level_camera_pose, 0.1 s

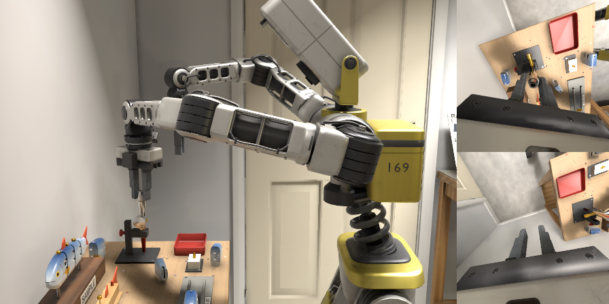R -146 261 1360, 0 100 0, -10 0 -99, 24. L -223 333 1143, 0 100 0, 86 0 -51, 26. Base. Camera 1360, 0 19 98, 100 1 0
R464565590500600500490500401024 L444583536500600500586500449026 B500500500

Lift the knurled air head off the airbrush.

L444583536500600500555500416000
